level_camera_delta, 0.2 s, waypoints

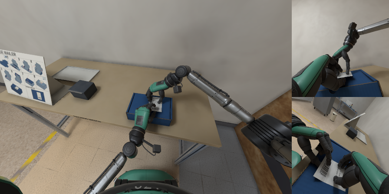R 50 427 359, -3 100 -7, -97 -1 23, 32, tips 17 23 125, 21 70 125, 4 70 125, -12 71 121, -28 73 110. L 43 418 295, 52 47 71, 11 79 -61, 9, tips 14 -28 124, 16 -62 125, 7 -42 72, -10 -40 65, -21 -39 59. Base. Head 0 42. Camera 1315, 0 74 67, 100 0 0

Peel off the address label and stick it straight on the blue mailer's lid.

R502511498498500499507t500497500i500500500m500509503r500500500l500500500 L497500485497500501501t502501501i500501500m500499501r500500501l500500500 B500500500 E500500
